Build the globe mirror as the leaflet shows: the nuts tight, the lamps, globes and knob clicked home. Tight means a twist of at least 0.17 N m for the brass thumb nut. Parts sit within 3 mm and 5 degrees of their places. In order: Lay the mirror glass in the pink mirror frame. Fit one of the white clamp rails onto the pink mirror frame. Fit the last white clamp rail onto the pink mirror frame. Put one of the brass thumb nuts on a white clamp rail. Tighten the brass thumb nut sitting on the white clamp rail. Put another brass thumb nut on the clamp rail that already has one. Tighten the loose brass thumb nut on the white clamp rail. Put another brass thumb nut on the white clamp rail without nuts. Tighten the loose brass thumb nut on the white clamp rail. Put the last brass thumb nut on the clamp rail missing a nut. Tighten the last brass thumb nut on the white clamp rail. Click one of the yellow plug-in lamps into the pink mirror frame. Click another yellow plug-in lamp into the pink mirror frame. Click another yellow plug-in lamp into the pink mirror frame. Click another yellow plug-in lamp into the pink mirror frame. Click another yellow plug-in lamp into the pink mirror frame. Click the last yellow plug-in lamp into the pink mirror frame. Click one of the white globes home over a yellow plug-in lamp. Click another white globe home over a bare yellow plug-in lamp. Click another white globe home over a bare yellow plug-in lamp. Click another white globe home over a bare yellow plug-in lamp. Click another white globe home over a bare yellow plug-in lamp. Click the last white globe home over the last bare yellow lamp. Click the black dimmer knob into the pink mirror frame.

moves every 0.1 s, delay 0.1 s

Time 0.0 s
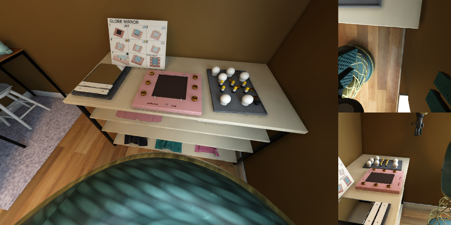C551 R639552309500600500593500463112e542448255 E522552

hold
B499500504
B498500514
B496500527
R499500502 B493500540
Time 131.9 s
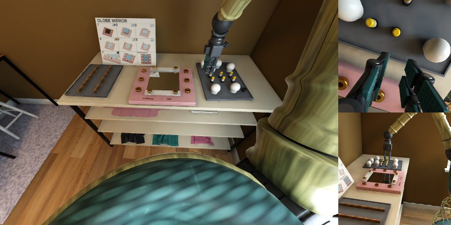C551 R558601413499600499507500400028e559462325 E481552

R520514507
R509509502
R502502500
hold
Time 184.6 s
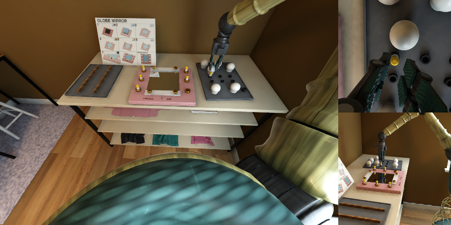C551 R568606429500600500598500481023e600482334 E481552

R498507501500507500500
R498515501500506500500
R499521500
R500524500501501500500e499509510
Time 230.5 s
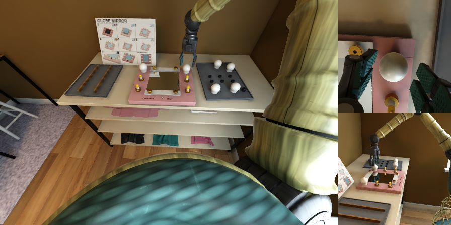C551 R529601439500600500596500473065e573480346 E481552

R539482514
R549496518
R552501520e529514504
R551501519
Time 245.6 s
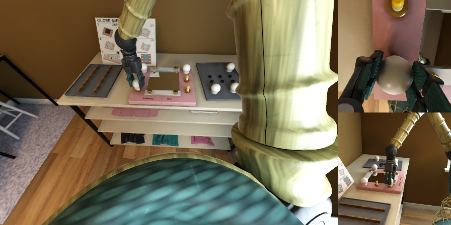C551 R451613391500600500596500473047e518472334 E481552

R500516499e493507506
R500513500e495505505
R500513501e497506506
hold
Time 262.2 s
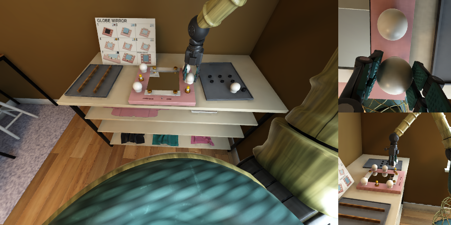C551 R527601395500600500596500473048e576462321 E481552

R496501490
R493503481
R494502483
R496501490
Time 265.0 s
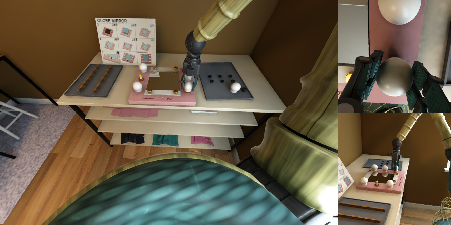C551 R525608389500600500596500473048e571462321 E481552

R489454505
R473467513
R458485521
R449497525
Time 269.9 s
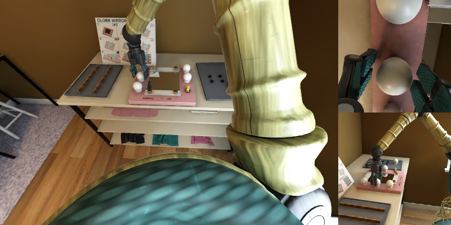C551 R452613416500600500596500473066e518482346 E481552

R503467499e513486490
R509457498e519481487
R522463497500498500500e527481486
R539479494500495500500e535483488
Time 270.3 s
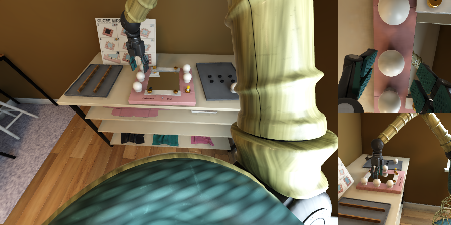C551 R457598416500600501597500474066e526475341 E481552

R550494492500494500500e541486491
R554499492500494500500e543488493
R554500491499494499500e543491492
R554500491499495499500e542493491
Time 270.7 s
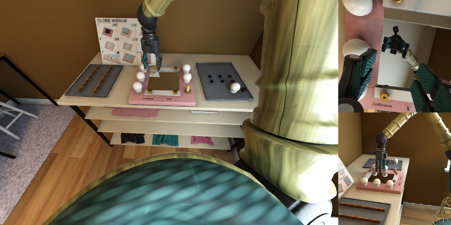C551 R476596413499600501598501482066e540471338 E481552

R554500492500495499500e542493490
R554500492500494499500
R553500492500494500500
R554500492500494500500
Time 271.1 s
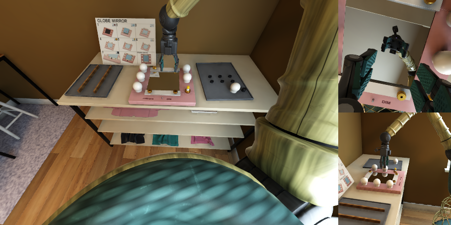C551 R503596409499600501600501492066e564467332 E481552

R554500492500495499500e542499486
R554500492500495499500e542501486
R553500492499494499500e542502484
R554500491499494499500e541503483
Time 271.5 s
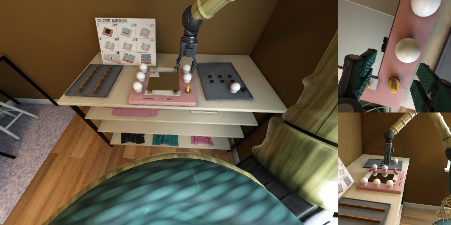C551 R524596406499600501600501499066e579467327 E481552

R554500492500494499500e541504481
R553500492500494499500e540505480
R553500492500495499500e539507479
R554500492500495499500e538508478
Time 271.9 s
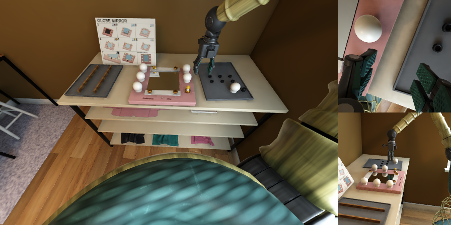C551 R547596402499600500600501508066e598469319 E481552

R552499492500495499500e536508478
R547499493500495499500e518500480
R544500494500495498500e480479482
R546499493500495498500e453467485
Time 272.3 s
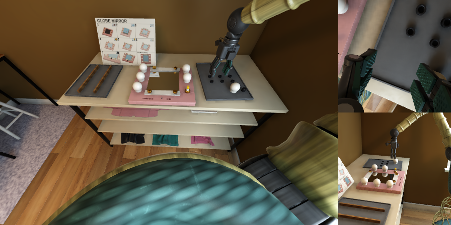C551 R568597399498600500599502516066e612472309 E481552

R549498492500495498500e456472489
R550504493500495499500e478487495
R549514494500496500500e494498501
R536522496e492501510
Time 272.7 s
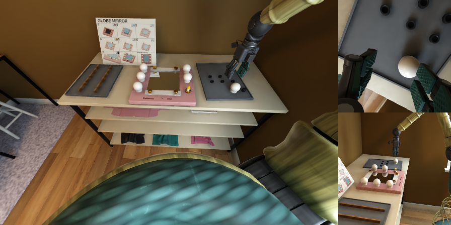C551 R590598396499600500597501523066e599462305 E481552

R519521497500499499500e490502515
R506513498e493501511
Re496500504
hold
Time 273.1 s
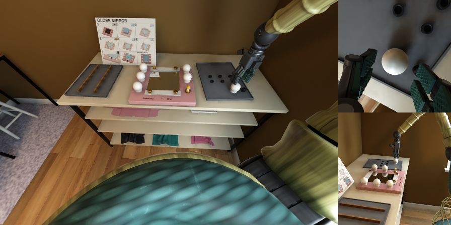C551 R598605394499600500597501525066e598464308 E481552

hold
hold
hold
hold
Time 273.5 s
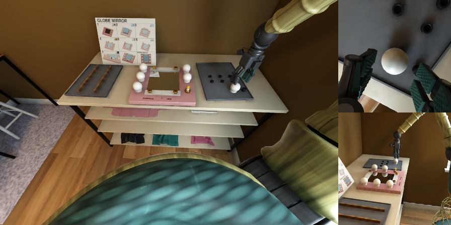C551 R598605394500600500597500525066e597463309 E481552

hold
R499499500
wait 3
R499512500
R499524500
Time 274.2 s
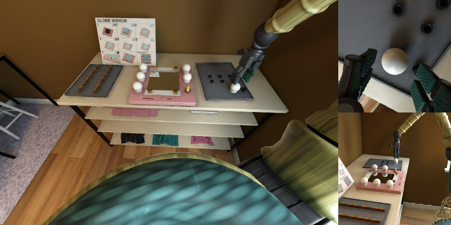C551 R598605394500600500597500525066e597463309 E481552

R500529501
R500525501
R500515499
R499506499
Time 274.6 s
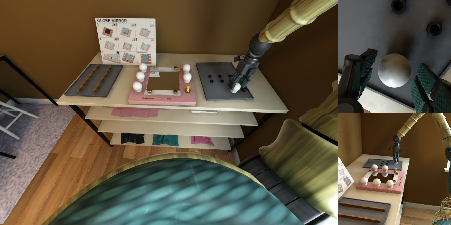C551 R598617395499600500597501525066e597468317 E481552

hold
hold
R500500500500500499470
hold
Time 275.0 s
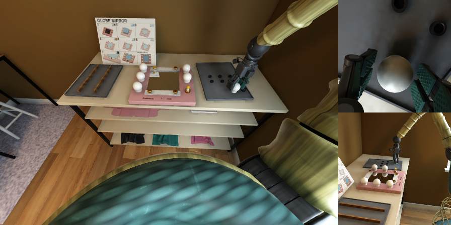C551 R598618395500600500597500525066e597468317 E481552

R500499500500500500500
R500499499
R500497499
R499486500e503495489
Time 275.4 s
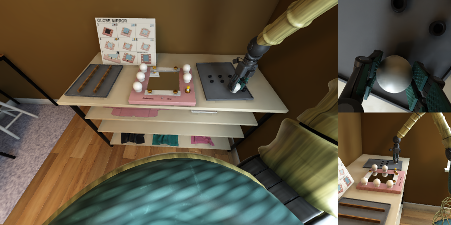C551 R598618395500600500597500525049e596468317 E481552

R499472500
R499458499
R496451499e477478474
R480458500e454476486
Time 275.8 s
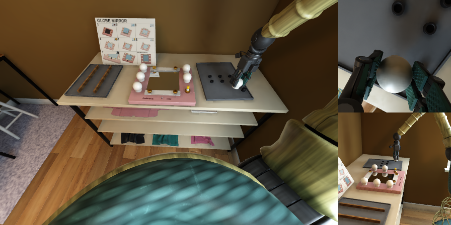C551 R597604395500600500597500525049e593461307 E481552

R461471501e452481494
R449486501e460488500
R446496500
R444500501
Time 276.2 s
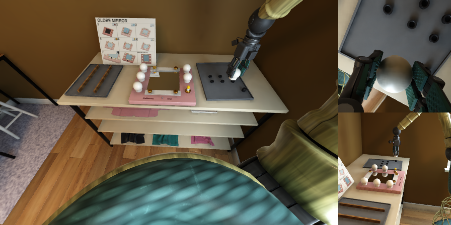C551 R584594395501600500597499525049e578455306 E481552

R442500501
R443500500
R443499500
R444500500
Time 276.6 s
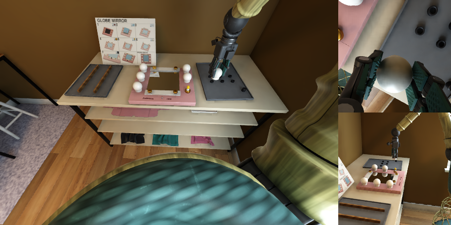C551 R556594395501600500597499525049e559453308 E481552

R444501501
R445504501
R449509501
R462515501
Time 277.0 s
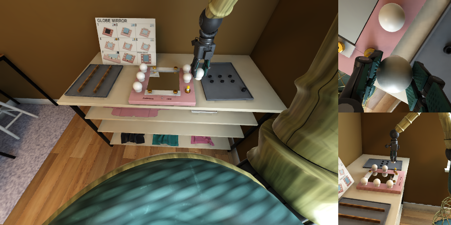C551 R532595395501600500597499525049e544454311 E481552

R476517500
R489511500
R497504500
hold
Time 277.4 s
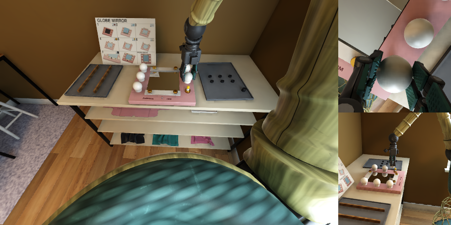C551 R523601395500600500597500525049e541456314 E481552

hold
hold
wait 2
R501500500
hold
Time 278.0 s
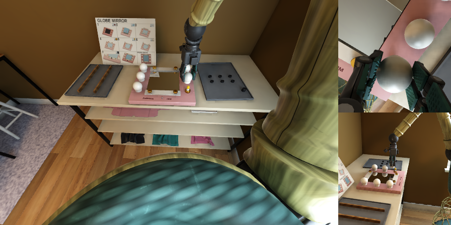C551 R524601395500600500597500525049e541456314 E481552

hold
hold
R502501489
R504502479
R504501480
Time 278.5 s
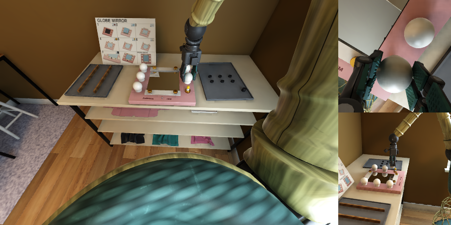C551 R525602392500600500597500525049e542455312 E481552

R502501489
R500503496
R500505499
R500507499
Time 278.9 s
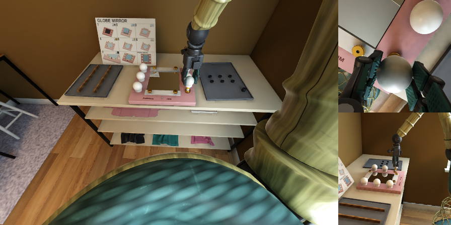C551 R525603388500600500597500525049e542454311 E481552

R500509500
R499515500
R499520500
R500521500
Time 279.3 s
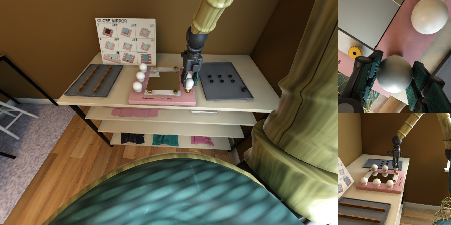C551 R525607388500600500597500525049e541456314 E481552

R500519500
R500516500
R500513500
R500513500
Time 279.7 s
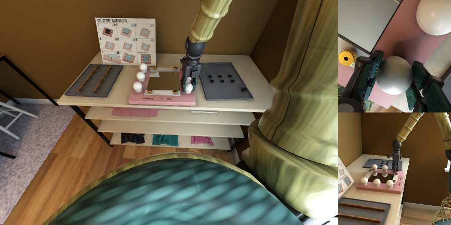C551 R525614389500600500597500525047e540459320 E481552

hold
hold
hold
R500504500
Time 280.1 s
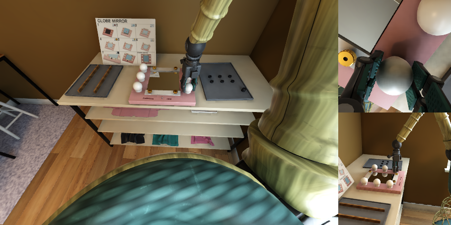C551 R525614389500600500597500525047e540459321 E481552

R500498500
R500497500
R500496500
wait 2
R500496500500500500519
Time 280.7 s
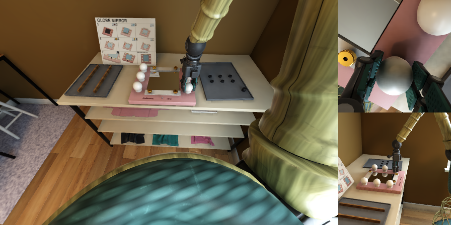C551 R525614388500600500597500525047e540458319 E481552

hold
hold
hold
R500494500
